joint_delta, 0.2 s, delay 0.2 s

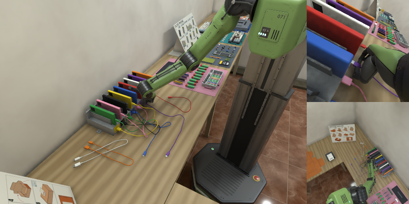R joints 14 27 61 -101 151, 366 -481 15, 13 -17 -98, -94 -35 -7, 4, tips 20 33 106, 19 59 108, 7 45 62, -10 44 55. Torso joints 840. Base. Camera 959 242 789, -52 -57 -63, -73 69 -2

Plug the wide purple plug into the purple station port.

R507503486508496496t501512494i502488493m500500501r500500500 B500500500
